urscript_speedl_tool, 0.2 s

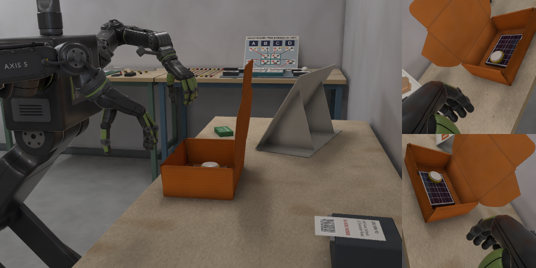R -166 259 900, 1 100 0, 90 0 44, 72, tips 15 3 124, 21 90 125, 4 90 125, -13 90 122, -27 92 108. L -79 257 1445, 1 100 0, -72 1 69, 46, tips 15 -16 124, 21 -77 125, 4 -77 125, -13 -77 121, -28 -80 110. Base. Camera 434, -1 25 97, 100 2 0

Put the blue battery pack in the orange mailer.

speedl(in_tool([0.004, 0.001, -0.001, 0.01, -0.02, 0.00]), a=5) # right
rq_move(64) # right
set_thumb([0.000, 0.000, 0.000]) # right
set_index([0.000, 0.000, 0.000]) # right
set_middle([0.000, 0.000, 0.000]) # right
set_ring([0.000, 0.000, 0.000]) # right
set_little([0.000, 0.000, 0.000]) # right
speedl(in_tool([-0.003, 0.006, 0.001, 0.01, 0.01, 0.00]), a=5) # left
rq_move(134) # left
set_thumb([0.000, 0.000, 0.000]) # left
set_index([0.000, 0.000, 0.000]) # left
set_middle([0.000, 0.000, 0.000]) # left
set_ring([0.000, 0.000, 0.000]) # left
set_little([0.000, 0.000, 0.000]) # left
set_base([0.080, -0.118, 0.33])
